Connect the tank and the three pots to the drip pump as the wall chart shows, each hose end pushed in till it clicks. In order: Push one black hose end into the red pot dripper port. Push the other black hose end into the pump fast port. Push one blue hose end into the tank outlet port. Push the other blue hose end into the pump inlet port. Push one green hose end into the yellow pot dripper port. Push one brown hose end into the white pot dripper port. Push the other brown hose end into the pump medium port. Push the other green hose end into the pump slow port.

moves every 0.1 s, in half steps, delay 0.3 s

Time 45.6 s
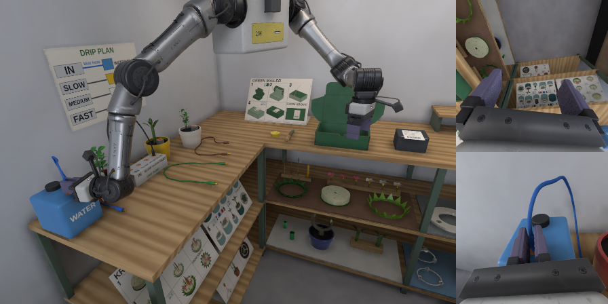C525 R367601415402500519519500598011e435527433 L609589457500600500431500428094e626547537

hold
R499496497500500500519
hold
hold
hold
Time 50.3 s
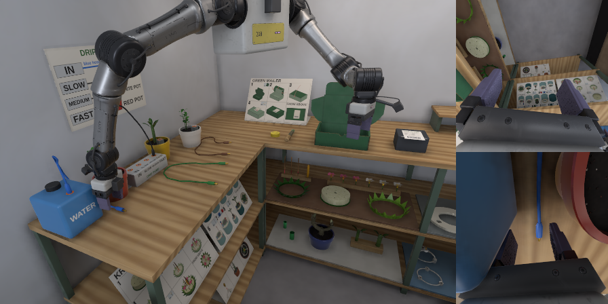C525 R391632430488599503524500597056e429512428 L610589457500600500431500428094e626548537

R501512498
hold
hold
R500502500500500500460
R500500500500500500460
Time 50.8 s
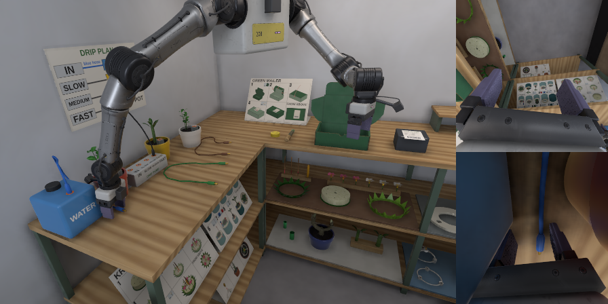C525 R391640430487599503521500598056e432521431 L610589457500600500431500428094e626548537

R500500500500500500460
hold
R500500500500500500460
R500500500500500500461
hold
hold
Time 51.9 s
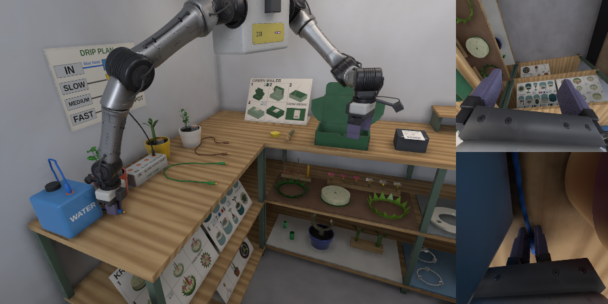C525 R391640430487599503521500598012e432521431 L610589457500600500431500428094e626548537

hold
hold
hold
hold
hold
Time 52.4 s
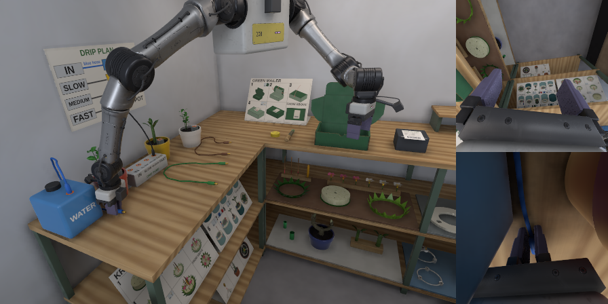C525 R391640430487599503521500598012e432521431 L610589457500600500431500428094e626548537

R500498500501500503500
R510480496503502514500
R523462492505504524500
R534456490508504529500
R540460492508504529500e484446491
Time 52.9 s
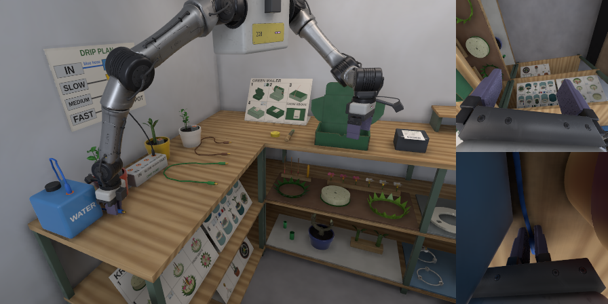C525 R391640430485599503521500598012e432521431 L610589457500600500431500428094e626548537

R545462497508504529500
R546458504509504532500
R550458514509506536500
R545458531510506539500
R537460547510506539500
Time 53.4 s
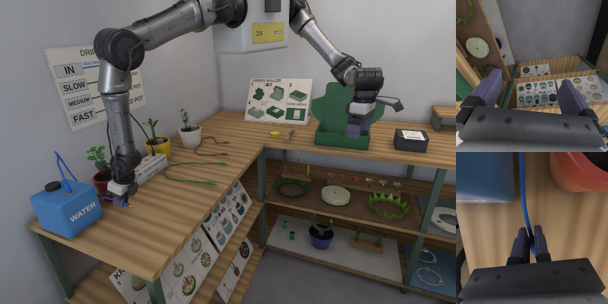C525 R400629428461591510525500597012e429507427 L610589457500600500431500428094e626547537

R523460561512506539500
R510464575512506539500
R499468588512506539500
R486470598515506538500
R473474599515508538500
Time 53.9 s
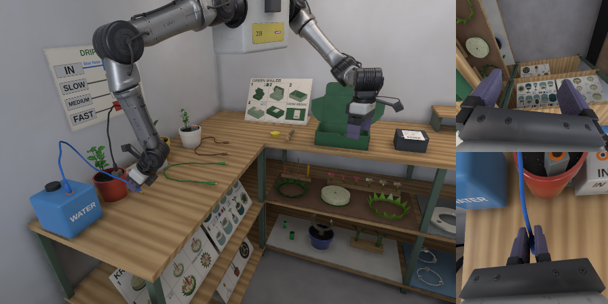C525 R410618438434572520530500596012e430504424 L610589457500600500431500428094e626547537

R463478597515508538500
R454484596515506538500
R450488590515506538500
R446494580515506538500
R447498567515506538500
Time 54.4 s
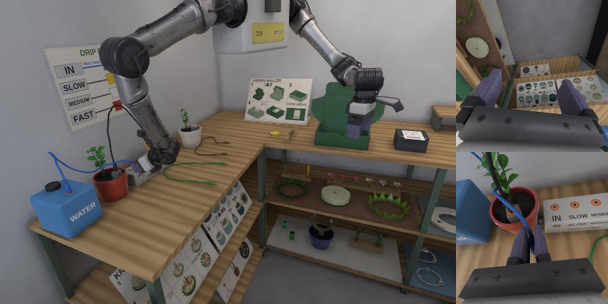C525 R404611463415543532535500594012e431512427 L610589457500600500431500428094e626547537

R451504551515506536500
R458510539514506536500
R469514524512506533500
R481514514511504526500
R491508505507502514500
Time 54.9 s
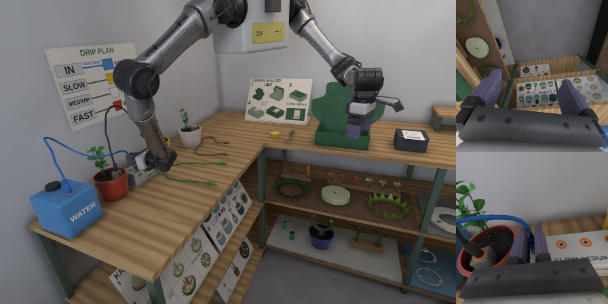C525 R391611480409508540540499592012e433528435 L610589457500600500431500428094e626547537

hold
hold
hold
hold
hold
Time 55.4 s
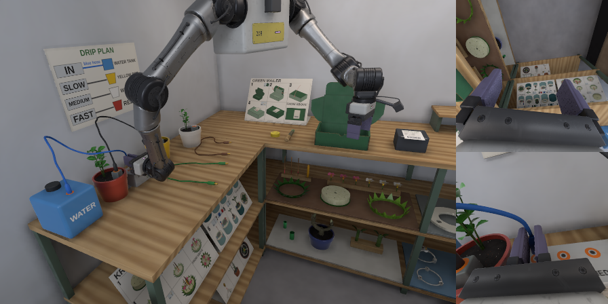C525 R388613483410491542542500591012e436539442 L610589457500600500431500428094e626547537

hold
hold
hold
hold
hold
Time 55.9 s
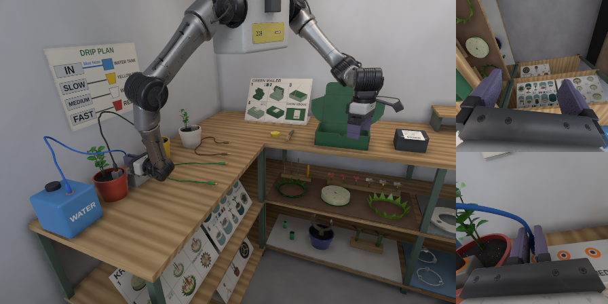C525 R388613483410491542542500591012e436538442 L610589457500600500431500428094e626547537

hold
R497502501
R497504501
R497506501
R500510500
R502516501498500499500
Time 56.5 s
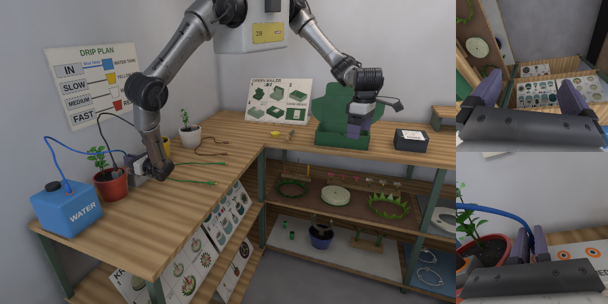C525 R388613483410491542542500591012e436539442 L610589457500600500431500428094e626547537

R504522502499500497500
R506526502498500495500
R507530503496500494500
R512532503497500492500
R512532503497500492500
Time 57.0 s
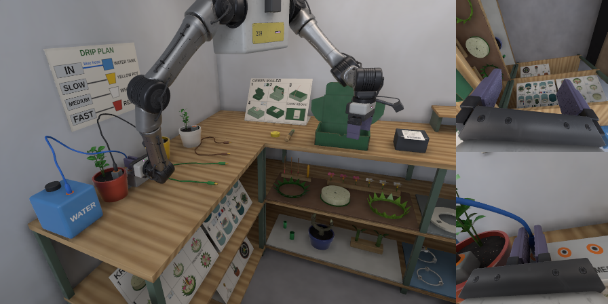C525 R387616483410491542542500591012e437541444 L610589457500600500431500428094e626547537

R506516502497500497500
R502504501500500500500
R500500500
R500496500e501496492
Re503496493
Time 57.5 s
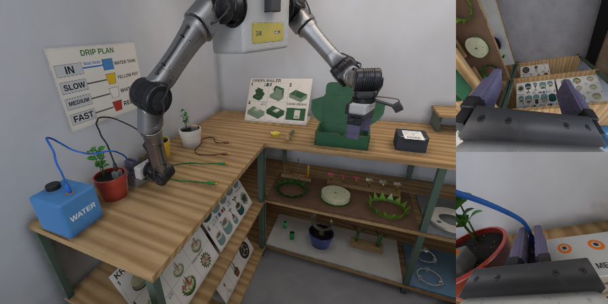C525 R387618483410491542542500591012e438543446 L609589457500600500431500428094e626547537

hold
hold
hold
R500496500500500500518
hold
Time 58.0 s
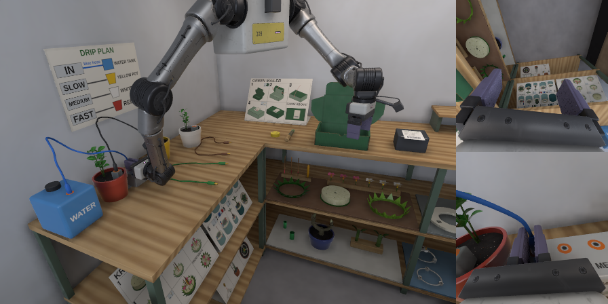C525 R387618483410492542542500591012e439543445 L610588457500600500431500428094e626547537

hold
hold
hold
hold
R503500499
R516496492
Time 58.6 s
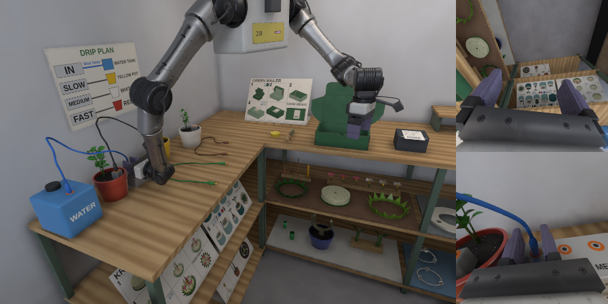C525 R387617483410492542542500591030e439542444 L610589457500600500431500428094e626547537

R534490486499500497500
R548488483495498487500
R554488485489496474500
R561490493486494466500
R571492501485494464500
R578492510486494464500
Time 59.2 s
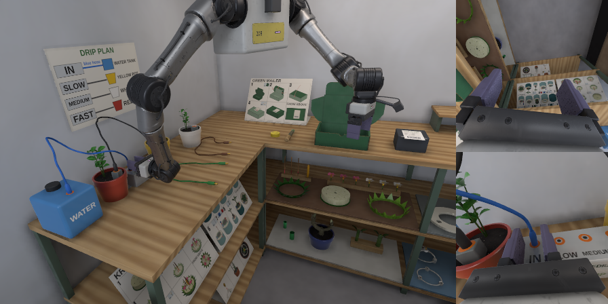C525 R395616480409498541541500591030e439539440 L610589457500600500431500428094e626547537

R582492516486494464500
R585494524486494464500
R589496530486494464500
R594500534488494465500
R597502537488494465500
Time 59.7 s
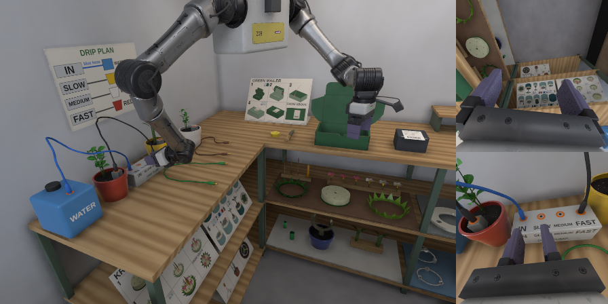C525 R414613482412533533535500594030e436527432 L610589457500600500431500428094e626547537

R597502542488494465500
R594504545489494463500e517528507
R591506546489494463500
R591510546489494463500
R587512546491494464500
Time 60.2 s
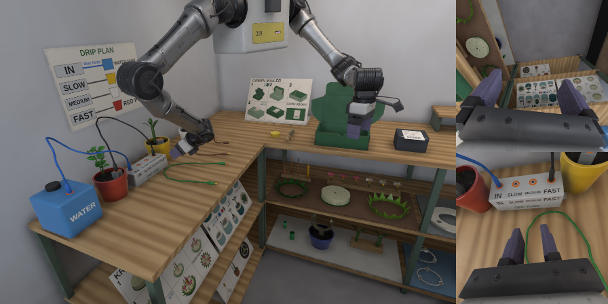C525 R439613491425562523530500595030e437528432 L610589457500600500431500428094e626547537

R584514547492494462500
R580516543492494462500
R573518543492494462500
R566520540492494462500
R559522535492494462500e515534528
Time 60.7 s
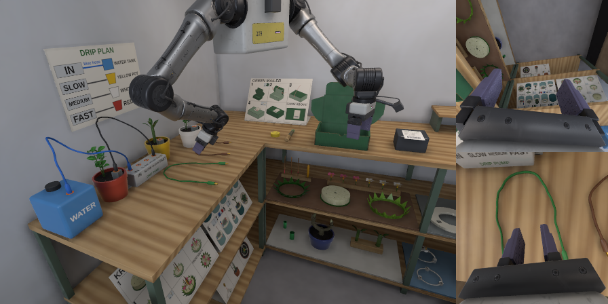C525 R460616502446583514525500597030e442539437 L610589457500600500431500428094e626547537

R551526527492494462500e510526523
R543526522492494462500e504518521
R530528517494494463500
R520528510495494465500
R511518505496496477500
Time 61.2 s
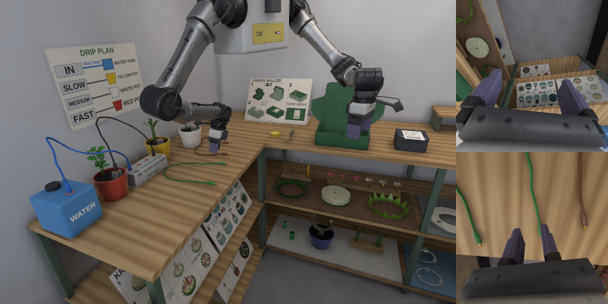C525 R478622511480598504519500598030e445548445 L610589457500600500431500428094e626548537

hold
hold
R500500500500500500500
R498504499
R498522499
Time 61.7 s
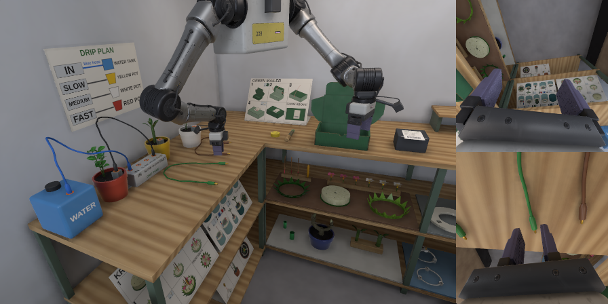C525 R482626514500600500516500599030e444549448 L610589457500600500431500428094e626547537

R498544499500498500500
R500554500500496500500
R500554500
R502542501
R500530500
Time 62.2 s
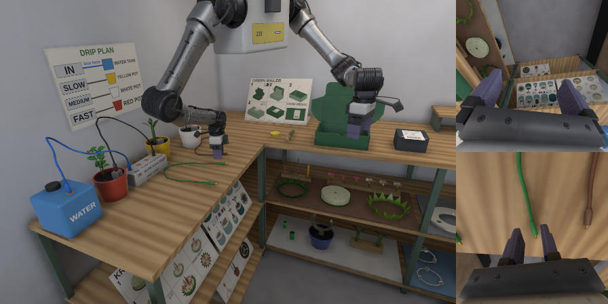C525 R481632513500600500515500599030e445550449 L610589457500600500431500428094e626547537

R500516500
R498510499e508504497
R500504500
hold
R502502501500498500470
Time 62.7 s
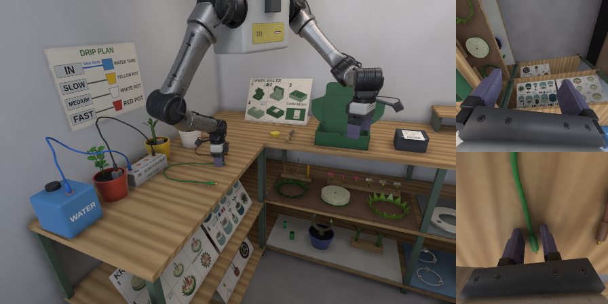C525 R481641513500600500514500599030e447553452 L610589457500600500431500428094e626547537

hold
hold
hold
hold
hold
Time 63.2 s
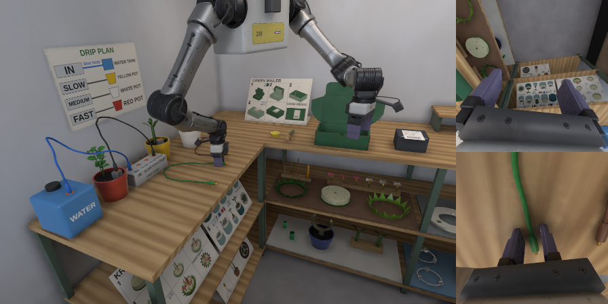C525 R481641513500600500513500599030e448554451 L610589457500600500431500428094e626548537

hold
hold
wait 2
R493480501502510512500
R483456504505518524500
R473440508507522531500
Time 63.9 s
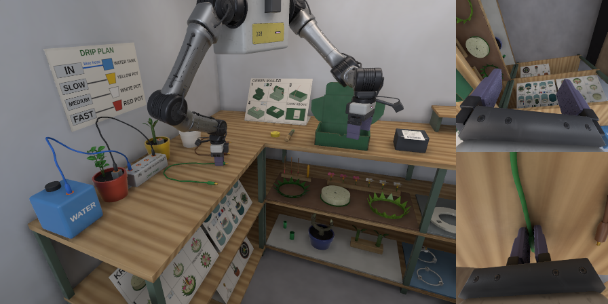C525 R481641514500600500513500599011e448554451 L610589457500600500431500428094e626548537

R462438513508522533500
R451438519510522534500
R444438520510522534500
R434438523512520533500e478476491
R427440526514518534500e477474488
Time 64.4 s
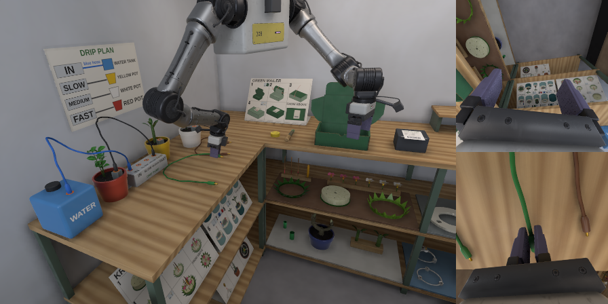C525 R476630515481598506527500596011e445551450 L610589457500600500431500428094e626548537

R420442528516516535500
R414442532516512535500
R409446532518510535500
R407452531517506537500
R406458529519502538500
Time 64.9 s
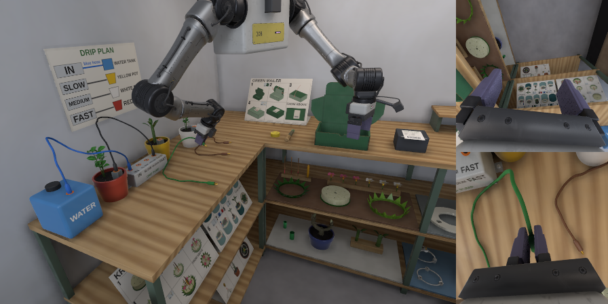C525 R457613522453585524545500589011e439545447 L610589457500600500431500428094e626548537

R407462527520498536500
R413470523520496536500
R418478521518492535500
R428484518516488535500e505516513
R433488516516484535500
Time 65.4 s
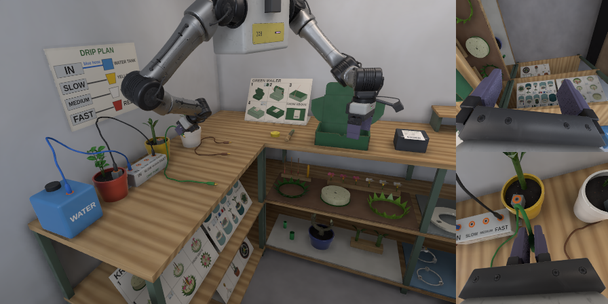C525 R433601530430561537547500588011e432538447 L610589457500600500431500428094e626548537

R443496512514482534500
R449500509512482533500
R457504506510480534500
R464506503510478534500
R474508500510478534500
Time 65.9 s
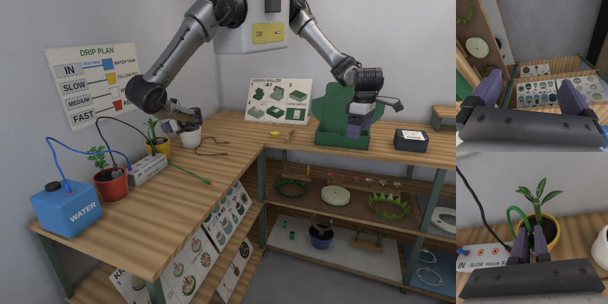C525 R415599534411531534536500593011e433542451 L610589457500600500431500428094e626548537

R483508500507480531500
R491506501503486519500
R496502500501494507500
hold
hold
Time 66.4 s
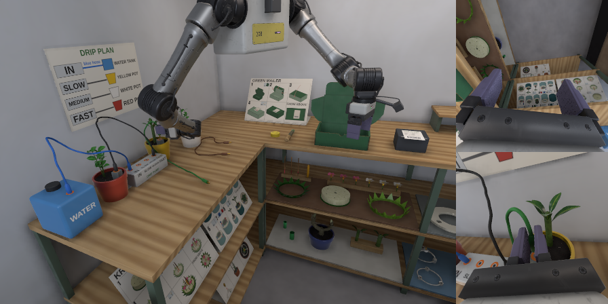C525 R408600535402501518518500598011e438552461 L610589457500600500431500428094e626548537

hold
R503506499
R501510498
R501512498
R500512500
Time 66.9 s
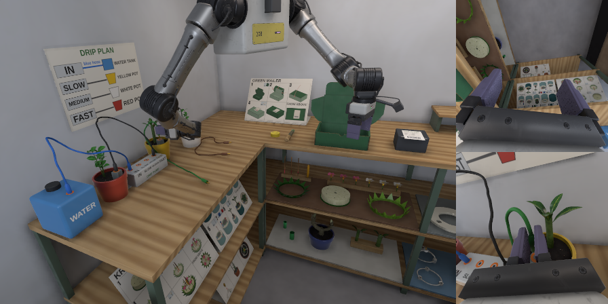C525 R408600535401500517517500599011e438553462 L610589457500600500431500428094e626548537

R500516500
R503522499499500497500
R506526496500500496500
R509530495499500493500
R511532494497500492500
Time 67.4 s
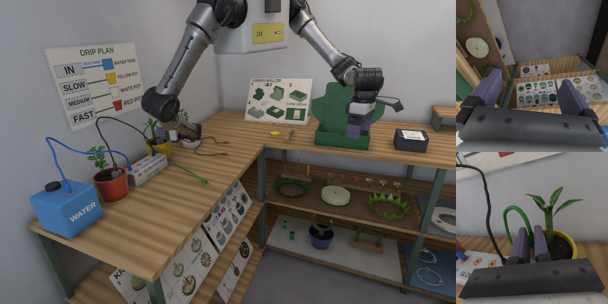C525 R408603535401500517517500599011e439554463 L610589457500600500431500428094e626548537

R511532494497500492500
R506516496498500495500
R503506499498500499500
R500500500
R500498500
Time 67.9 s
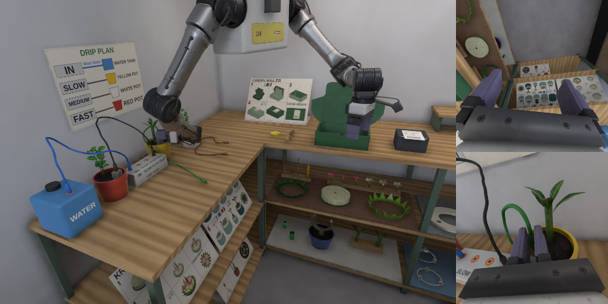C525 R408606534401500517517499599011e441555464 L609589457500600500431500428094e626547537

hold
hold
R500498500500500500519
hold
hold
hold
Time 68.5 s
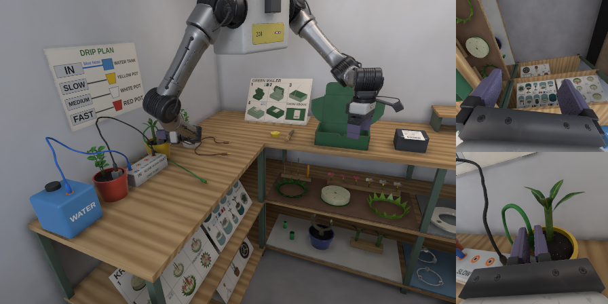C525 R408606535401500517517500599011e440555464 L610589457500600500431500428094e626548537

hold
hold
R503500499
R519496495
R541490495499502497500
R565488500496510488500
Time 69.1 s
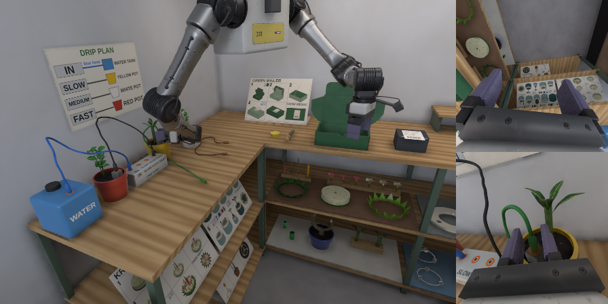C525 R408606535401500517517500599030e440555464 L610589457500600500431500428094e626548537

R579488508495516476500
R590490522492520471500e514498477
R596494539492522471500
R600502552492520471500
R597506559490520472500
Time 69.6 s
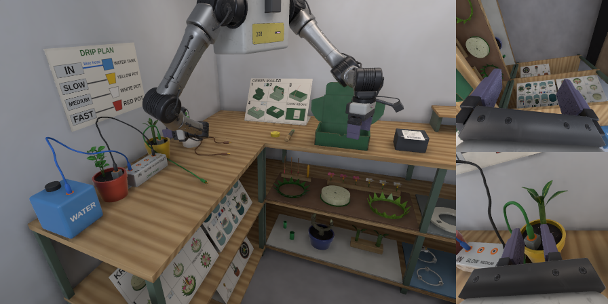C525 R420603535403509523523500597030e441554460 L610589457500600500431500428094e626548537

R595510563490518472500
R592516566490516472500
R591520569488514471500
R586524570485514472500
R583528571484512470500
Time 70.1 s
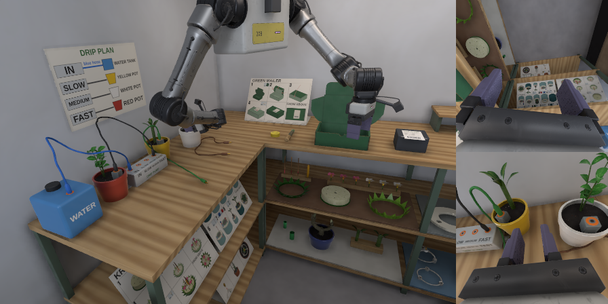C525 R445604547414535537540500592030e447559464 L610589457500600500431500428094e626547537

R579534567483510467500e542530560
R570534561481508466500e541526558
R559534552481504466500
R547534543481500466500
R540532536481496466500
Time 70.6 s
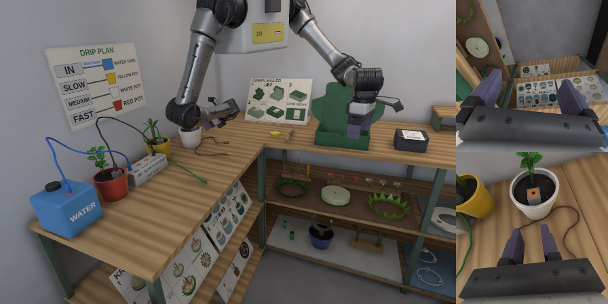C525 R467610565431561539550500587030e456567479 L610589457500600500431500428094e626547537

R533528526481494466500
R525526519483490467500
R519524512483488467500
R517520507485486468500
R514516503487484469500e521504513
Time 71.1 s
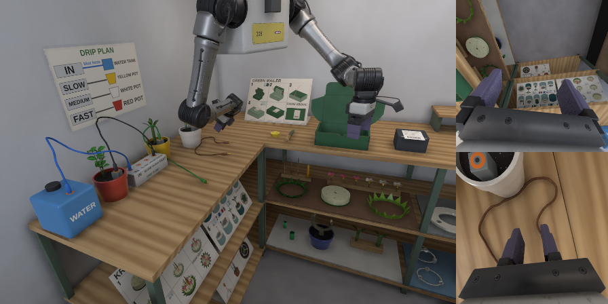C525 R479619575453584527549500587030e464571491 L610589457500600500431500428094e626548537

R510514502487482469500e521504511
R508514501487480469500
R506512500489480469500
R507510499491480470500
R507508499492480471500
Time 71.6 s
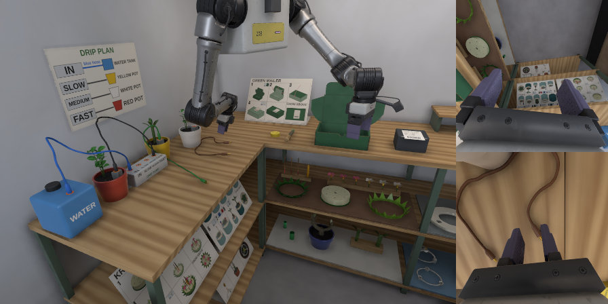C525 R483624577474596511538499592030e468572496 L610589457500600500431500428094e626547537

R504504500497488481500
R502502501499496493500
hold
hold
R500522500500498500500
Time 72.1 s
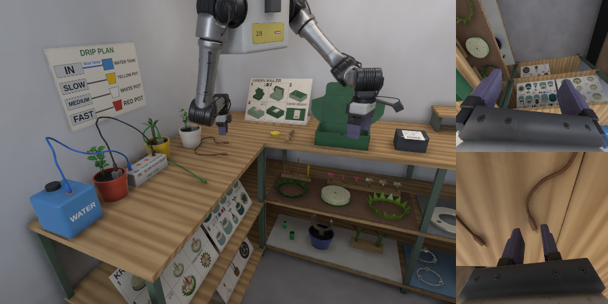C525 R485626577500600500521500598030e471572497 L610589457500600500431500428094e626547537

R499544497500496500500e513504501
R499556497500494500500e516504502
R501552498500494500500e515504506
R500542500
R500530500
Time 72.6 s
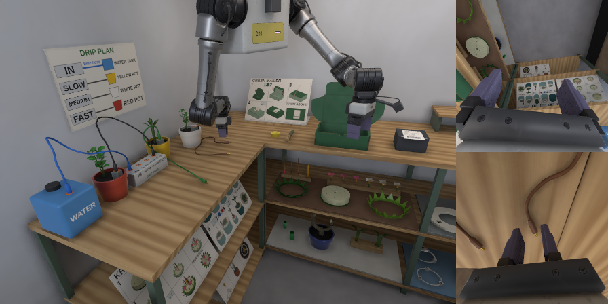C525 R485631577501600500520500598030e472573498 L610589457500600500431500428094e626547537

R499518502
R500510500
hold
hold
R498500499500500500470
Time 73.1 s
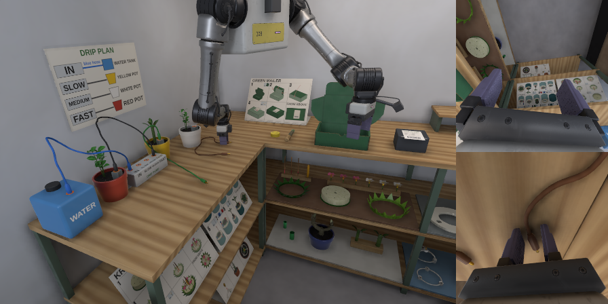C525 R485641577501600500517500599030e474573499 L610589457500600500431500428094e626548537

hold
hold
hold
hold
hold
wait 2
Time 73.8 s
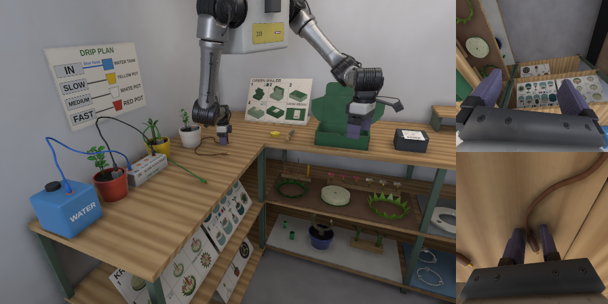C525 R485641577501600500517500599029e474573499 L610589457500600500431500428094e626548537

hold
hold
R498480499504510512500
R494458498505520524500
R489444495508526529500e482496482
R484442496509526530500e480496481
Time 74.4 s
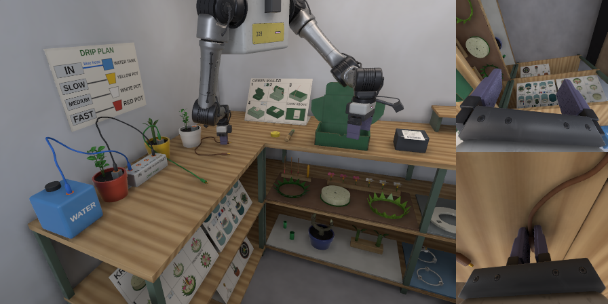C525 R485641577500600500518500598011e474573499 L610589457500600500431500428094e626548537

R483442493511526531500e475494477
R480442492511524531500e469492476
R475442492513522531500e467490476
R473442493516522530500e465490475
R468442493518522531500
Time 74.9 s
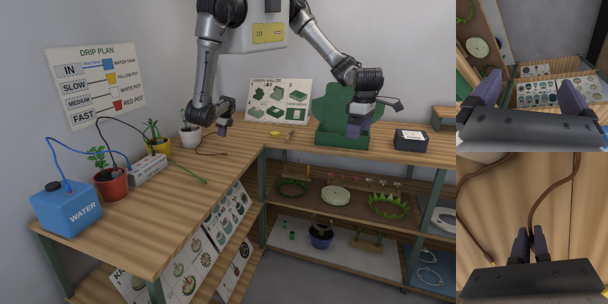C525 R482626576475596511539499592011e468572494 L610589457500600500431500428094e626547537

R464444492518520531500
R461448495519516532500
R458452496521512532500
R455456499523510533500
R452460500524506531500
